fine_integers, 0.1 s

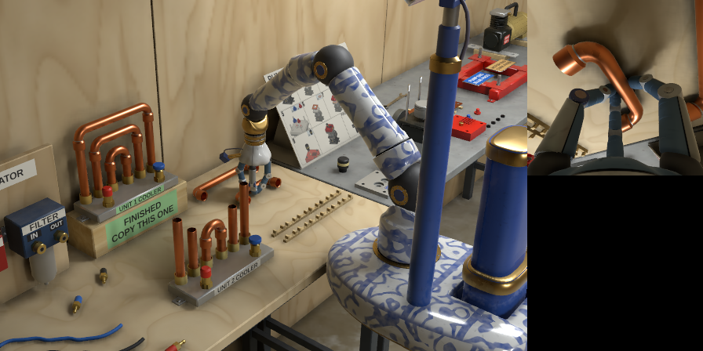R 577 -47 16, 0 1 -100, 51 -86 0, 12, tips 0 -6 145, 26 14 146, -5 3 146. Base. Camera -665 1375 1053, 57 -67 -47, -76 -65 0
57702,-4664,1583,-30242,-8363,-89,1228,0,-642,14533,2634,1448,14570,-505,311,14621,0,0,0

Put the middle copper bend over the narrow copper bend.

57754,-4502,2803,-30248,-8366,-155,29,0,603,13788,788,450,13820,1397,-784,13221,0,12,0
